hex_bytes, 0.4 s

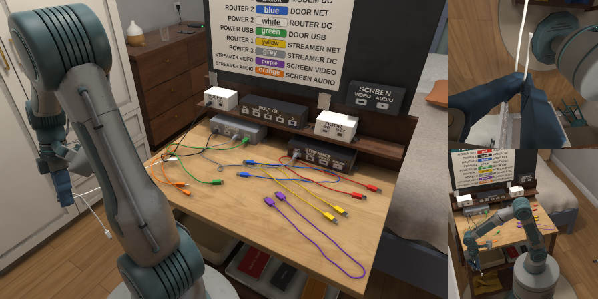R -466 557 600, -4 97 -22, 67 -14 -73, 0. Base. Camera 645, -3 56 83, 100 5 0

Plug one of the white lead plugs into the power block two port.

7CD9098317CD82170FFF3800800800
